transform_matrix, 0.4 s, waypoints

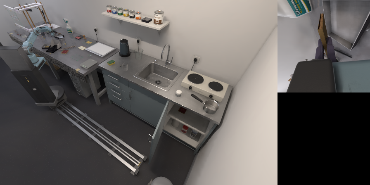R 916 -53 439, 73 -34 -59, -53 25 -81, 7. Base. Camera -1776 -1546 1558, 69 -1 -72, -3 -100 -1
matrix: -0.423 -0.534 0.732 0.916 -0.906 0.251 -0.341 -0.053 -0.002 -0.808 -0.590 0.439; gripper: 0.007
base: 0.000 0.000 0.000

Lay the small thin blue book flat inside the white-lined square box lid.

matrix: -0.415 -0.522 0.745 0.927 -0.910 0.239 -0.340 -0.059 -0.001 -0.819 -0.574 0.405; gripper: 0.000
